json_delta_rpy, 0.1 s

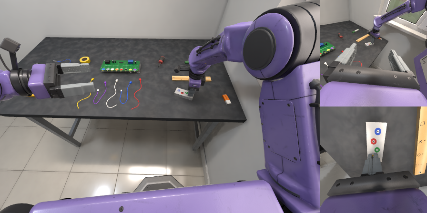R 550 -204 32, 0 -1 -100, 96 -27 0, 4. L 433 187 281, 33 -91 -24, -93 -36 7, 94. Camera 122 -6 546, 57 -5 -82, -9 -100 0

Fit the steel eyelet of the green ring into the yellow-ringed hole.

{"right": {"position": {"x": 0.0, "y": 0.0, "z": -1.0}, "grip": 0.00}}
